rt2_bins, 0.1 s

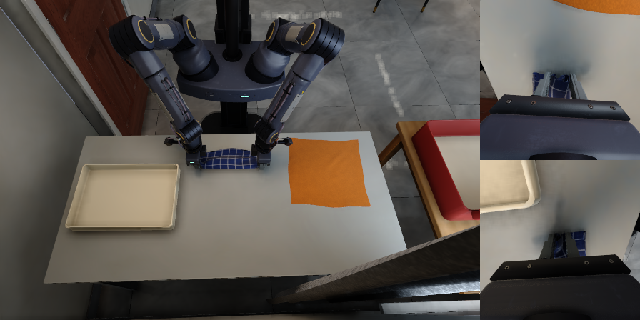R 454 -125 14, 0 0 -100, -100 -2 0, 21. L 443 134 13, 0 0 -100, 100 2 0, 38. Base. Camera 975 48 986, -48 0 -88, -2 100 1

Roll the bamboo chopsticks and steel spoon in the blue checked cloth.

0 128 128 129 128 128 128 230 128 128 128 129 127 128 191 128 128 128
